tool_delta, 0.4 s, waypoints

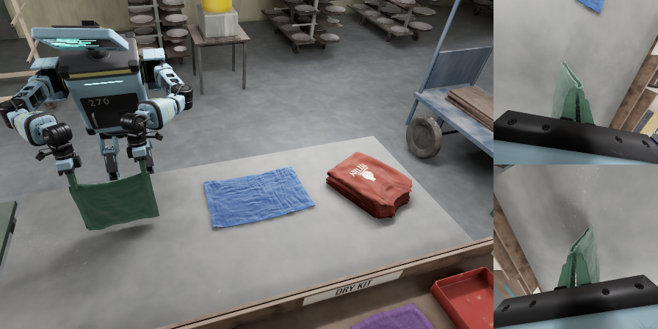R -627 919 903, 9 96 -28, -29 29 91, 5. L -383 920 984, 9 96 -27, 29 -29 -91, 4. Base. Camera 2004, 2 66 75, 100 -3 0

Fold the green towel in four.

R499490491503500500502 L499511489497500500496 B500500500
